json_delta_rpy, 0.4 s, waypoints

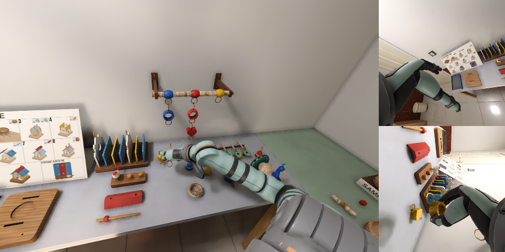R 481 -314 120, 63 -27 -72, 54 83 16, 33, tips 13 16 104, 18 62 105, 3 62 105. L 391 200 635, 0 0 -100, -100 0 0, 81, tips 13 10 103, 18 -89 104, 3 -89 105. Base. Head -41 31. Camera 119 -60 600, 58 -57 -58, -66 -75 7

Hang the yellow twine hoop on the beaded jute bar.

{"right": {"position": {"x": -33.4, "y": -81.4, "z": 54.1}, "rotation": {"roll": -13.1, "pitch": -24.1, "yaw": -0.3}, "grip": 0.23, "thumb": {"thumb_x": 0.0, "thumb_y": 1.9, "thumb_z": -0.1}, "index": {"index_x": 0.0, "index_y": -2.1, "index_z": 0.1}, "middle": {"middle_x": 0.0, "middle_y": -1.7, "middle_z": 0.2}}, "left": {"position": {"x": -0.2, "y": 0.0, "z": 0.0}, "rotation": {"roll": 0.0, "pitch": -0.1, "yaw": 0.0}}, "head": {"pan": 0.1, "tilt": 0.0}}
